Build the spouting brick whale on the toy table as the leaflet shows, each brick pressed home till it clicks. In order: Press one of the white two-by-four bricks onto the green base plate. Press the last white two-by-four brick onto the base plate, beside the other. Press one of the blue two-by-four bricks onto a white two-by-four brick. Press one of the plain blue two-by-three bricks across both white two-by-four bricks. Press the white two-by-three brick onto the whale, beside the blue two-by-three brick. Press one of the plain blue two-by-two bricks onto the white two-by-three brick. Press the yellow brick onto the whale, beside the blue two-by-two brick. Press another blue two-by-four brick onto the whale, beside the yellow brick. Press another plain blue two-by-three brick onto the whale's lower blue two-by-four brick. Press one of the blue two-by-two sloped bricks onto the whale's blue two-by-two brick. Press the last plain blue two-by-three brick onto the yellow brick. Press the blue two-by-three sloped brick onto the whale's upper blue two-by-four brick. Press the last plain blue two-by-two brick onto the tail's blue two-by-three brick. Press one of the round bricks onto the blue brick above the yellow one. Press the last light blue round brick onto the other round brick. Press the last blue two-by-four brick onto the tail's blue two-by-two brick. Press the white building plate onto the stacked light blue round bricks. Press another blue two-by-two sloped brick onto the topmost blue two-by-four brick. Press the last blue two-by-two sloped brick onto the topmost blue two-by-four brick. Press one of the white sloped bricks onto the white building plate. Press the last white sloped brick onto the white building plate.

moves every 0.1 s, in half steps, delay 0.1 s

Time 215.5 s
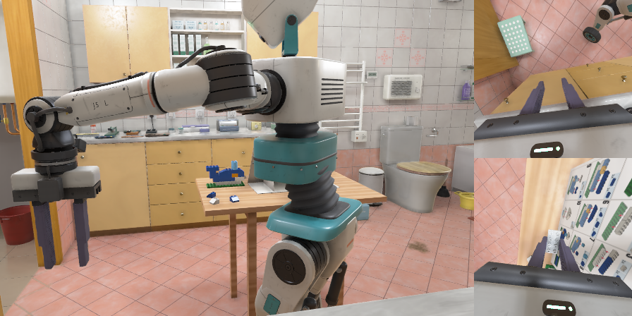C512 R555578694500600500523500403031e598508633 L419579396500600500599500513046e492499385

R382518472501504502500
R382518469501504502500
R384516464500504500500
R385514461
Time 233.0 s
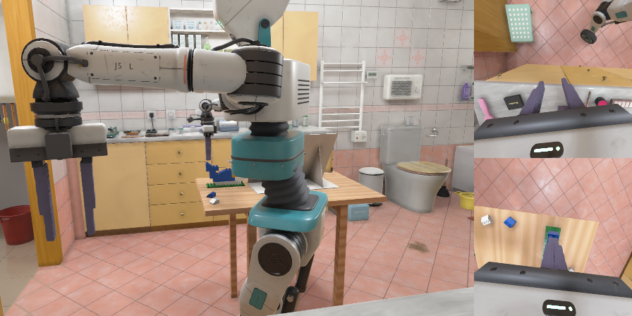C512 R465587669500600500485500599000e538511654 L429559382500600500594500535046e504497389

hold
R500502500
R498508501
R500516500
R502520499
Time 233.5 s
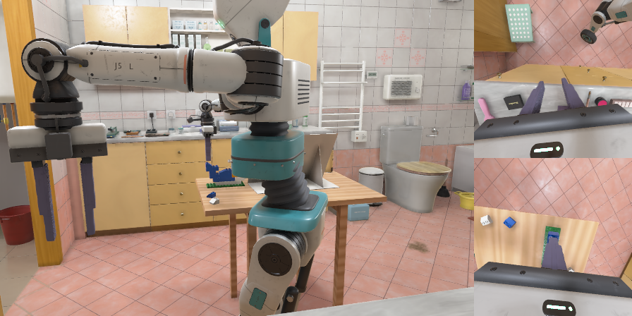C512 R465588669500600500485500599000e537511654 L429559382500600500593500535046e504497389

R503520498499500498500
R503520498
R505524497
R508526498498500497500
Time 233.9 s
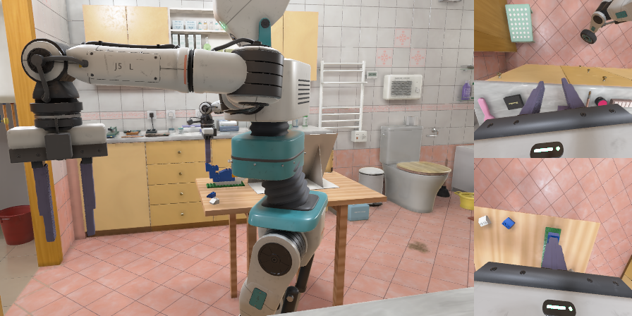C512 R464590669500600500485500599000e537512653 L429559382500600500593500535046e504497389

hold
hold
hold
R510508501500500496500
R508494502501500497540
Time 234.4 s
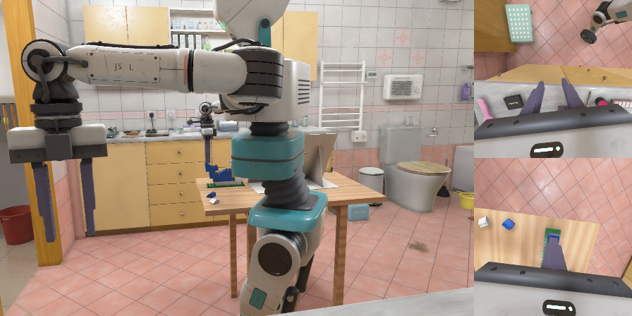C512 R464590669499600500485500599000e537513653 L429559382500600500593500535046e504497389

R505492502499500498540
R500492500500500500540
R498496501500500500540
R500500500500500500538
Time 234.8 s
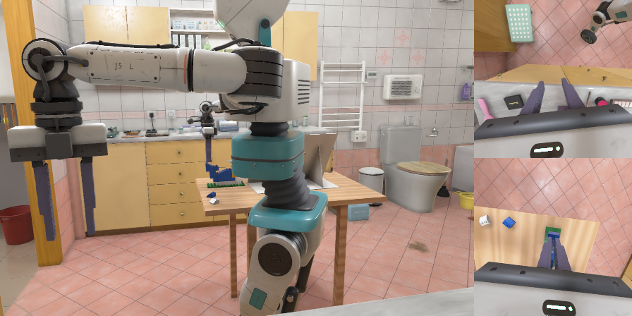C512 R465589669500600500485500599019e538512653 L429559382500600500594500535046e504497389

R500500500
R500498500
R500488500
R499478498
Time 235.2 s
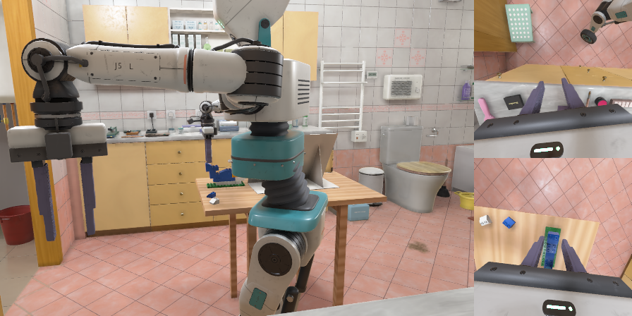C512 R465588669500600500485500599046e538512653 L429559382500600500593500535046e504497389

R502472495
R503474485
R504490466500506500500
R506510444500514500500
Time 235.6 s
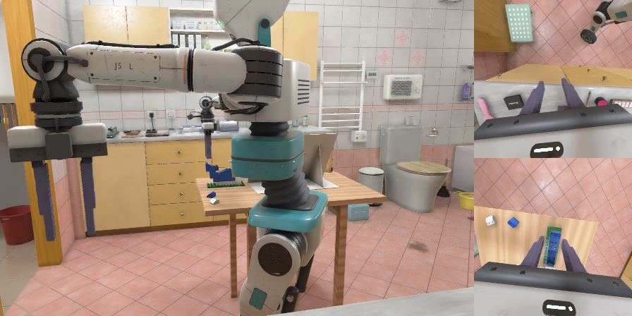C512 R465583667500600500485500599046e539510654 L429559382500600500593500535046e503497389

R509532426499526498500e507502501
R510546419499534498500
R511554416498536501500
R511560416498536501500
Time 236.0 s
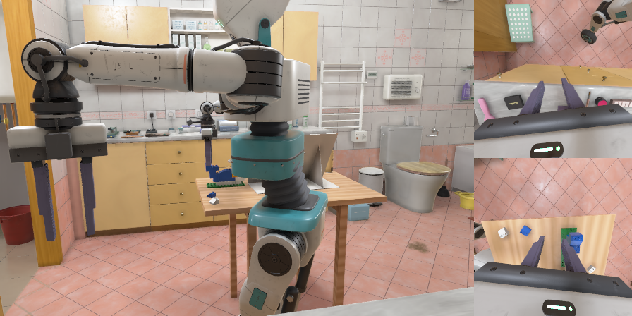C512 R466590650500600500506500600046e540511654 L429559382500600500593500535046e504497389

R509562417500538500500
R508560420500538500500
R507556430498532501500
R506550444498528501500
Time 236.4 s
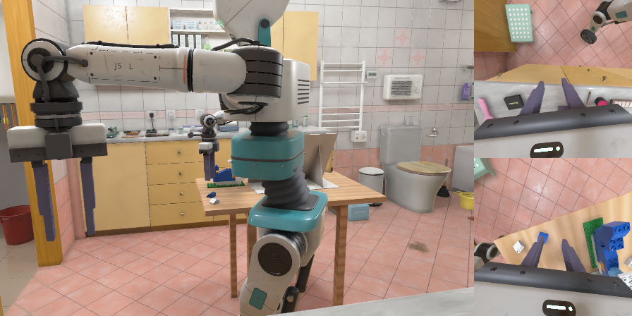C512 R468604633500600500533499594046e538516653 L429559382500600500594500535046e504497389

R504538466498520501500
R503524485500512500500
R502512495
hold
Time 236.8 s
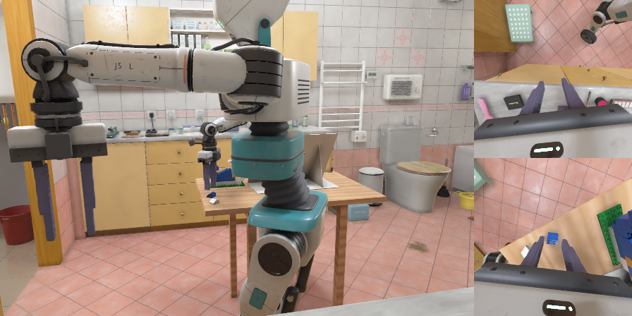C512 R469611626500600500545500589046e536521652 L429559382500600500594500535046e503497389

hold
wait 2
R500510500
R500522500
R500530500
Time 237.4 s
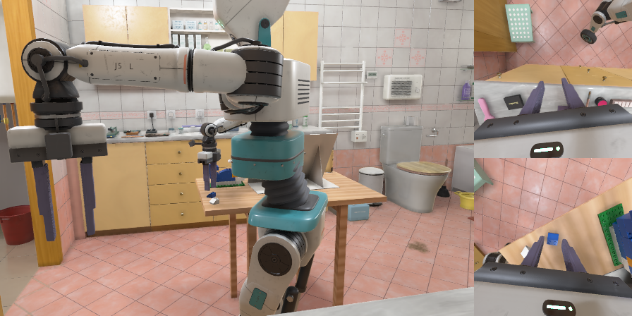C512 R469612626500600500545500589046e536521652 L429559382500600500593500535046e504497389

R500530500
R500524500
R498516501
R499508498
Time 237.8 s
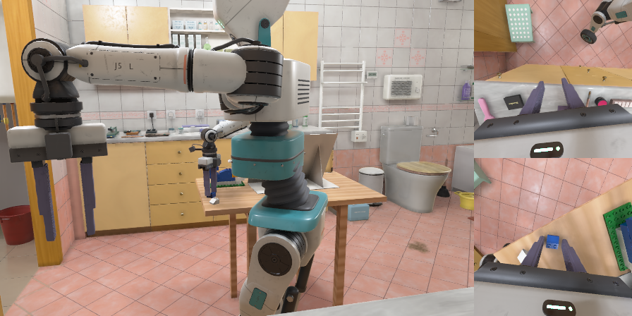C512 R469618626500600500545500589046e535524651 L429559382500600500593500535046e504497389

hold
R500500500
R500500500500502500460
R500500500500502500460
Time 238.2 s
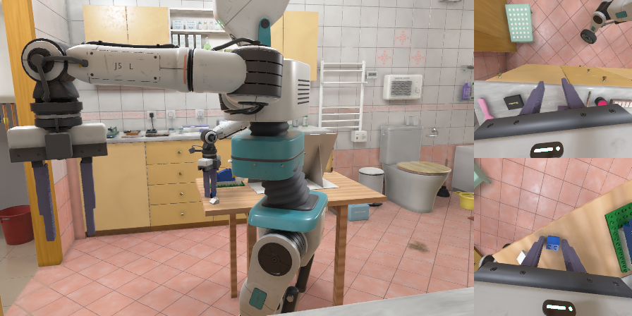C512 R469619626500600500545500589046e534524651 L429559382500600500593500535046e504497389

R500500500500500500460
R500500500500500500462
hold
hold
R500498500
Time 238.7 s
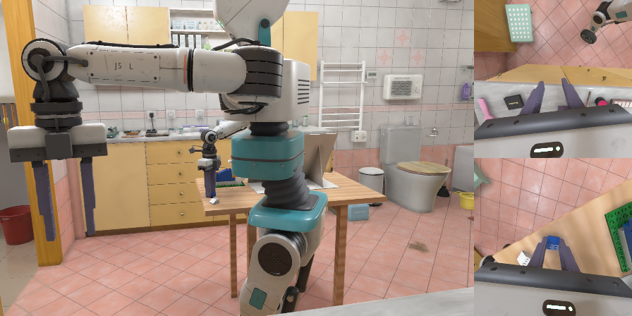C512 R469619626500600500546500589030e534524651 L429559382500600500593500535046e504497389

R500490500
R499476503
R501460506500498500500
R502448515500496500500e512470509
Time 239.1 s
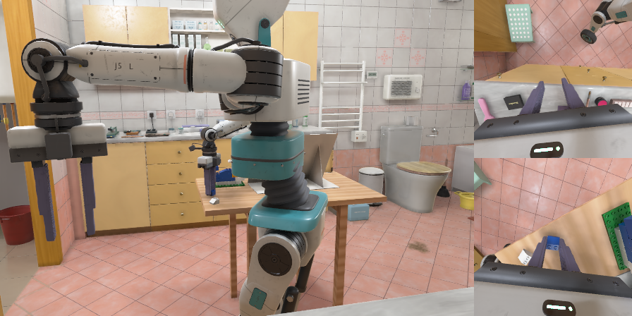C512 R469616626500600500546500589030e535523651 L429559382500600500593500535046e504497389

R502440537499486498500
R505438559499476498500
R506436572500470500500
R507436578500466500500
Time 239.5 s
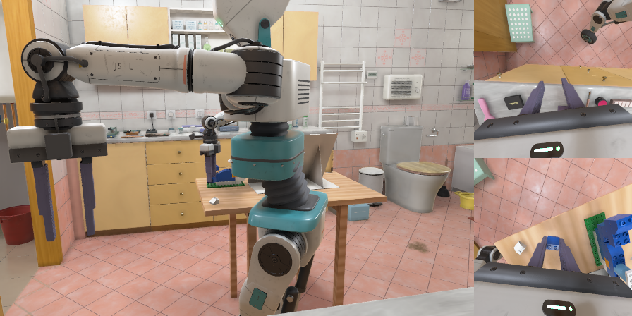C512 R470602636500600500533500594030e540517653 L429559382500600500594500535046e504497389

R505436584500466500500
R505440584500466500500
R506446586500464500500
R508454585502466499500
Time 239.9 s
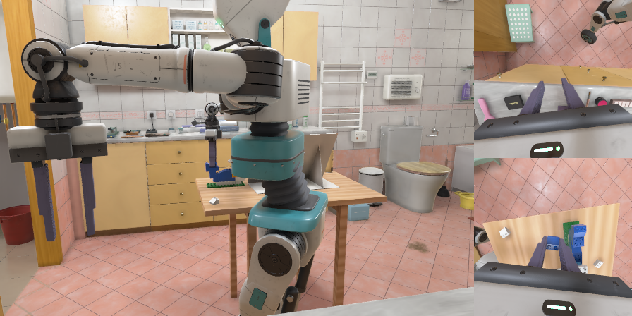C512 R472589654500600499508501600030e546511654 L429559382500600500593500535046e504497389

R506472577502472499500
R504490562502478499500
R502506537502484499500
R501514518502490499500
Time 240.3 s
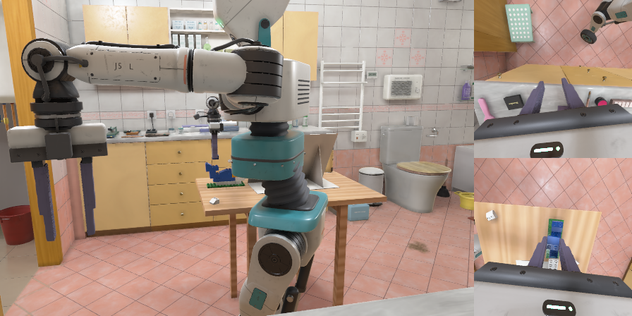C512 R473584669500600499488501599030e546509654 L429559382500600500594500535046e504497389

R501512506501494502500
hold
R500500500500500500500
hold
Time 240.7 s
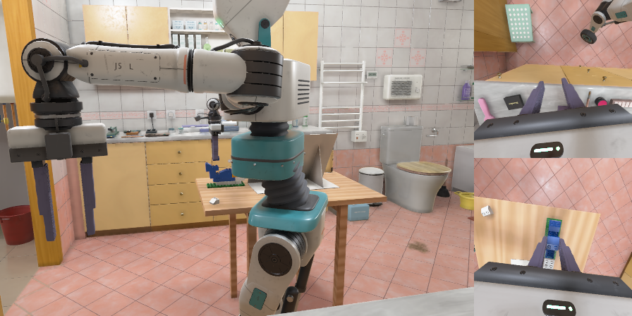C512 R473585671500600500485500599030e546510654 L429559382500600500593500535046e503497389

hold
R497512499501500493500
R494524497502500487500
R492528498504500491500
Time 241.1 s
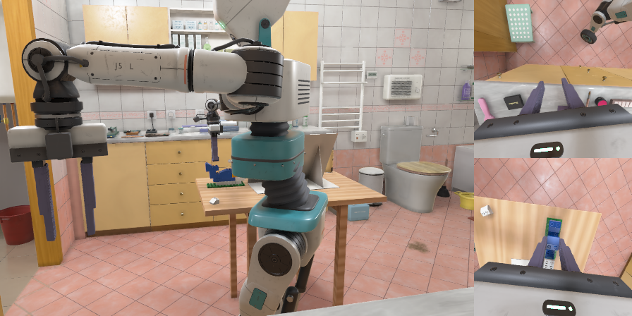C512 R473587671504600500485501599030e544510654 L429559382500600500593500535046e503497389

R496524500
R500520500
R500518500
R500514500
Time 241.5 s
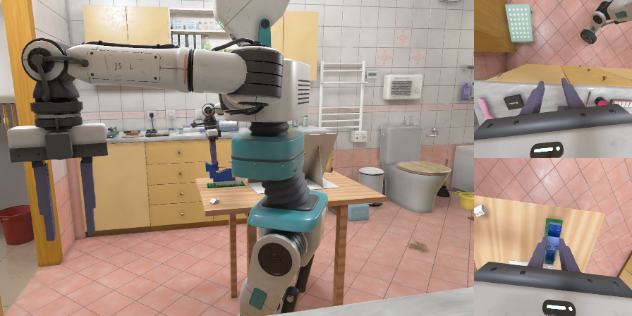C512 R472592670506600502485499599030e540512654 L429559382500600500594500535046e503497389

R501512497499500498500
R501516497
R503520496
R503516496
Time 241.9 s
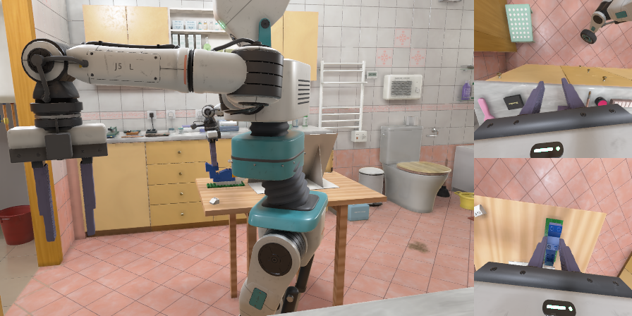C512 R472594670507600502485499599030e539513654 L429559382500600500594500535046e503497389

hold
hold
R504514500498500505500
R509512500497500511500
R509516500498500508500
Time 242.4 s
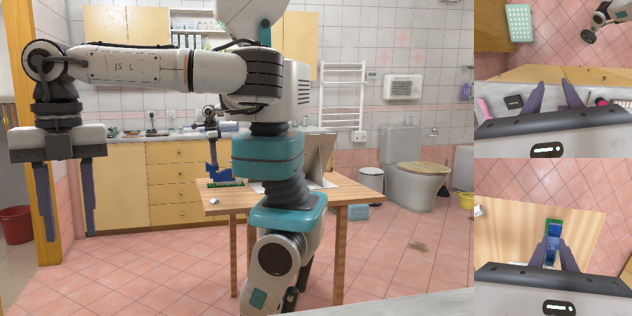C512 R472594670505600502485499599030e541513654 L429559382500600500594500535046e504497389

R505520497
R503522498
hold
hold
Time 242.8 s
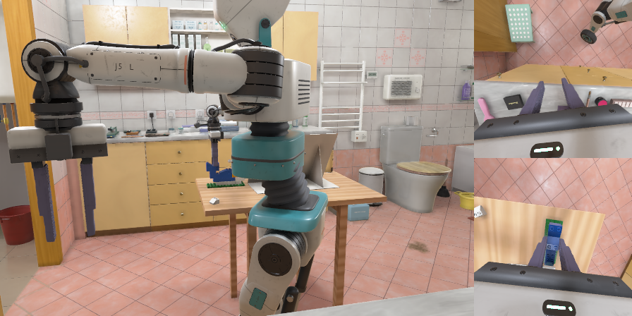C512 R473594670501600501485499599030e544513654 L429559382500600500593500535046e504497389

R505528497
R505532497498500497500
R505534497
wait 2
R503518498499500498500
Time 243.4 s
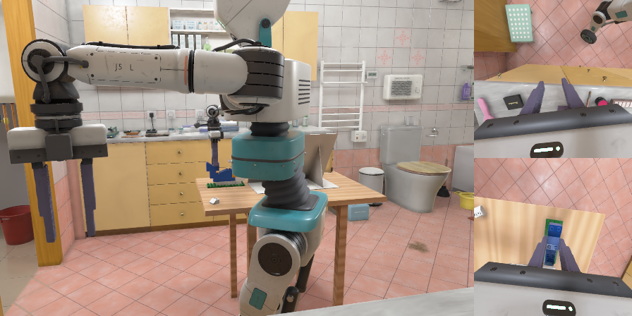C512 R473594671501600501485499599030e544513654 L429559382500600500594500535046e503497389

R500504500500500500516
R500500500
hold
hold
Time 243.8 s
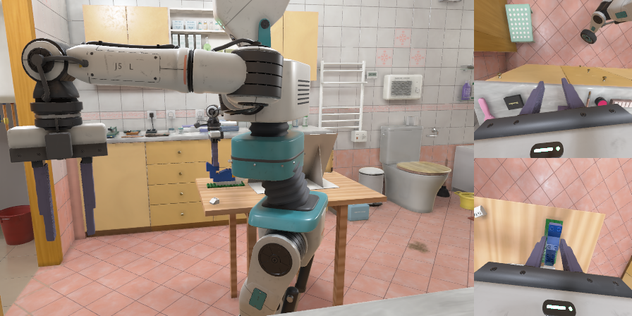C512 R473594671501600501485500599046e545513654 L429559382500600500593500535046e504497389

R500498500
R500490500
R500478500
R500468496
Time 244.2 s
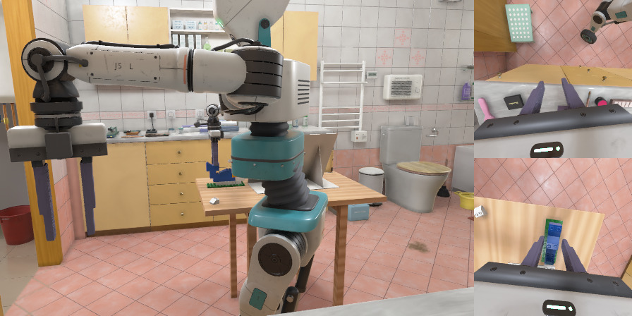C512 R473592671501600501485499599046e545512654 L429559382500600500593500535046e504497389

R499462487e505484502
R501470465500496500500e510486501
R502484442500490500500e510490501
R503502423499486498500
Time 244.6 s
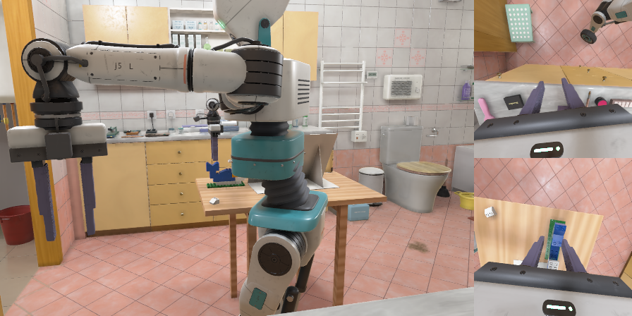C512 R473585665500600501483499599046e546510654 L429559382500600500594500535046e503497389

R502516409499482498500
R504528404500480500500
R504534404498480501500
R503538407497480499500
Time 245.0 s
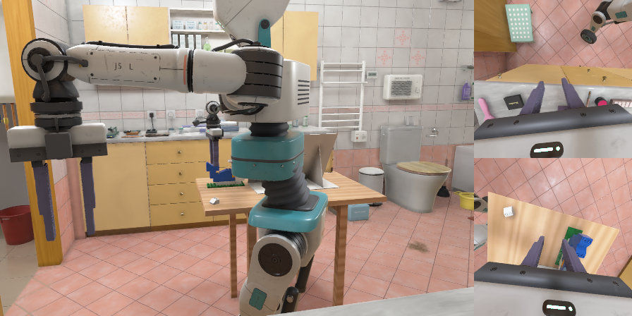C512 R473589645500600501469499595046e547510654 L429559382500600500593500535046e503497389

R501540408497480499500
R501542408498482501500
R504542409498482501500
R502544409498480501500
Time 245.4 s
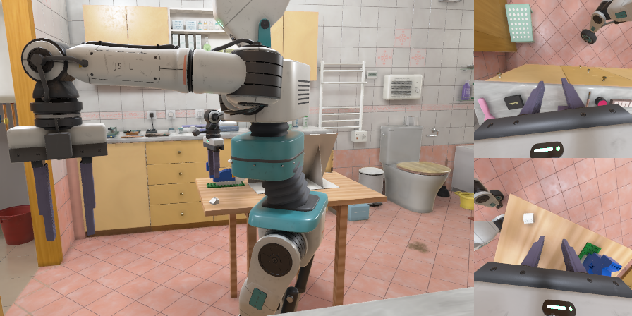C512 R474598625500600501456500590046e542514654 L429559382500600500593500535046e503497389

R503544414500480500500
R503542423500482500500e456526488
R503536439498486501500e464518488
R502530462498490501500
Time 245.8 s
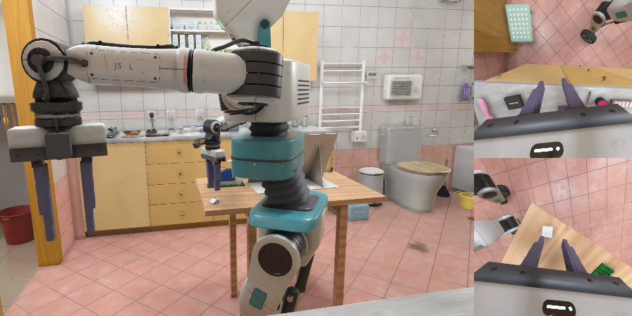C512 R474608607500600501443499582046e532521651 L429559382500600500594500535046e503497389

R501522481
R501512493
hold
hold
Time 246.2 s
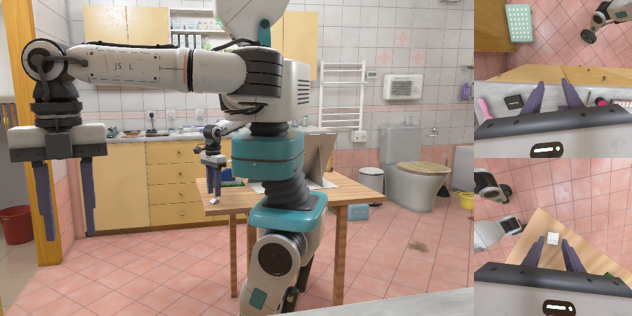C512 R474612603500600500441500581046e529523650 L429559382500600500594500535046e503497389

R500500500500498500500
hold
hold
R500510500
R500520500500498500500
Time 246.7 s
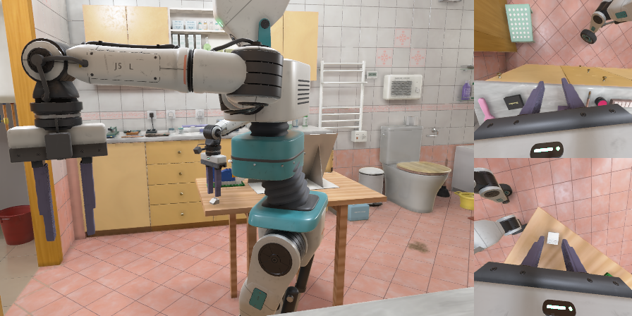C512 R474612603500600500440500580046e529523650 L429559382500600500593500535046e503497389

R500528500
R497530499
R499524498
R500516500
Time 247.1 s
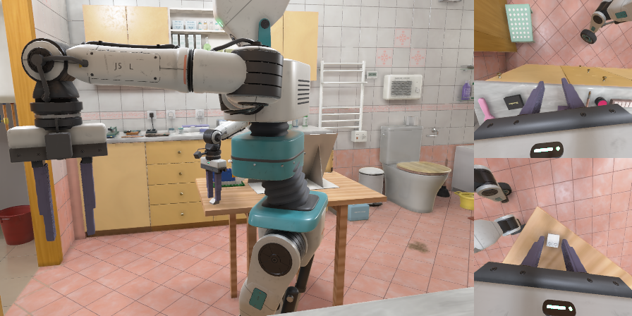C512 R474617603500600500439500579046e528526649 L429559382500600500593500535046e504497389

R500508500
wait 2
R500500500500500500460
R500500500500500500460
R500500500500500500460
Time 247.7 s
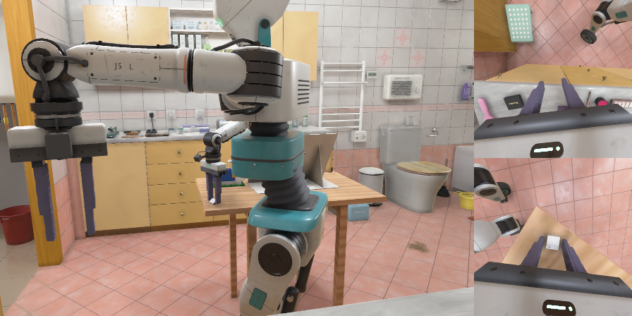C512 R474619603500600500439500579046e528527649 L429559382500600500593500535046e504497389

hold
R500500500500500500460
R500500500500500500490
R500498500500500500490
R500488500500500500490
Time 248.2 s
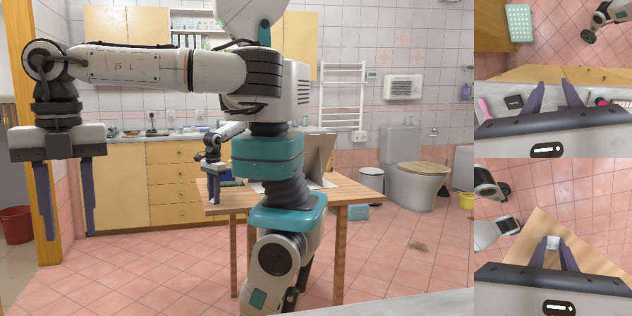C512 R474619603500600500439500579030e528527649 L429559382500600500593500535046e503497389

R501476502
R502470508
R503466519499502498500
R510464538499506498500
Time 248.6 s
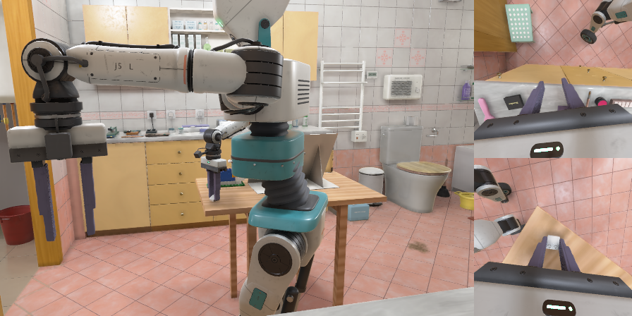C512 R474615604500600500439500579030e529525650 L429559382500600500594500535046e503497389

R516460562500510500500
R521456580500514500500
R523450588500518500500
R523448590502520499500
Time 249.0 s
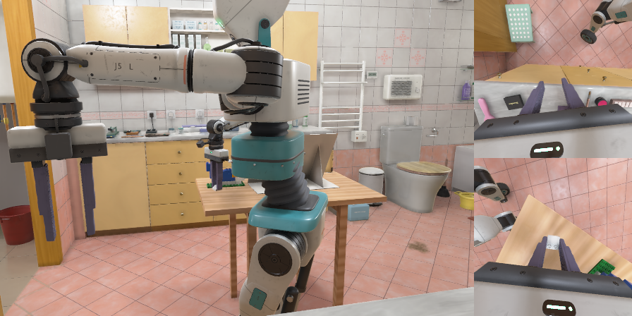C512 R478606616500600500445500584030e540518653 L429559382500600500594500535046e503497389

R523448590502520499500
R524448592500520500500
R524448592500520500500
R524452592501520497500
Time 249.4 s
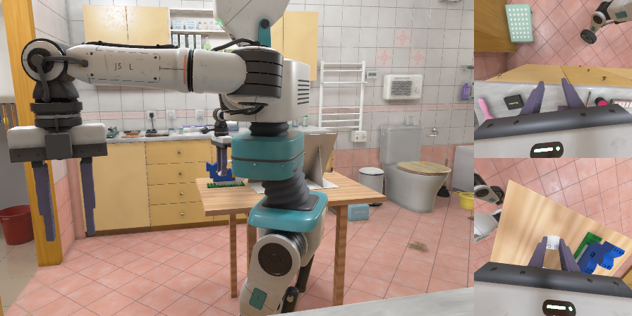C512 R483594636500600500459500591030e555511654 L429559382500600500593500535046e503497389

R522454593501518497500
R523456595500518500500
R526462596500520500500
R523476588502518499500
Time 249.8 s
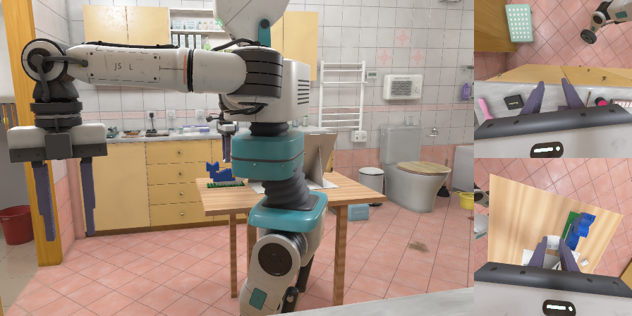C512 R488584656500600499472501596030e563507653 L429559382500600500593500535046e504497389

R519490576502514499500
R513504552502510499500
R506514527503506501500
R501512511503504501500
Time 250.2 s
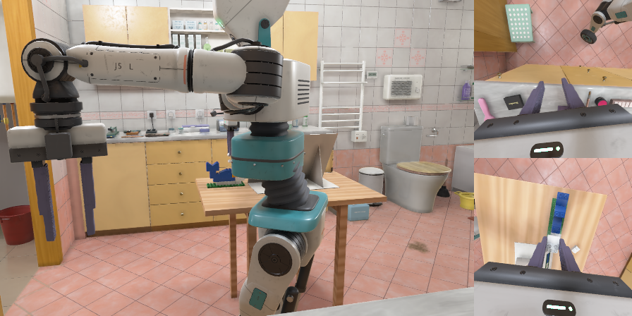C512 R493581673500600499483501599030e565506652 L429559382500600500593500535046e503497389

R501504502
hold
hold
R499510498
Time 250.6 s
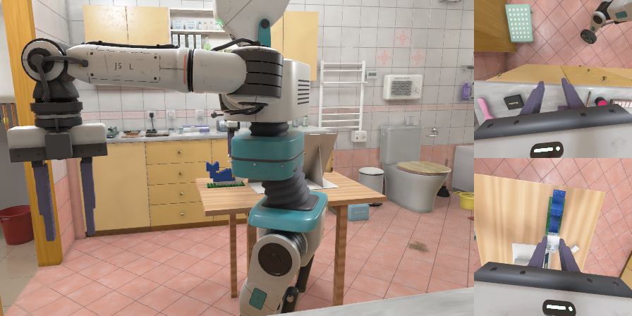C512 R493582674500600500485500599030e565506652 L429559382500600500593500535046e503497389

R499518498500498500500
R499520498
R499516498
R500514500
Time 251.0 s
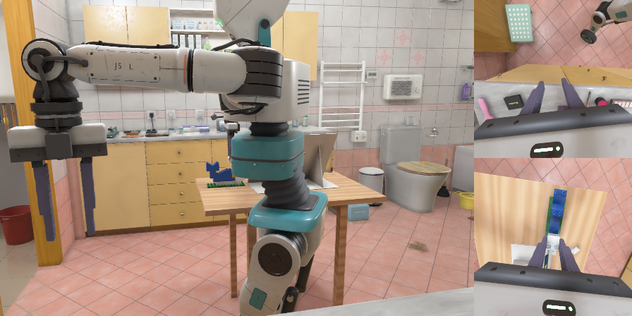C512 R493585674500600500484500599030e564507652 L429559382500600500594500535046e503497389

R502512499
R502516499499500498500
R503520498
hold
